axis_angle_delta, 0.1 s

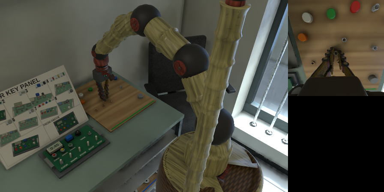R 704 -55 32, 0 0 -100, 0 -100 0, 12. Base. Camera -213 612 946, 53 -57 -63, -72 -70 2

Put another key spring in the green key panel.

position: 0.0 0.0 0.9; gripper: 0.9
base: 0.0 0.0 0.0
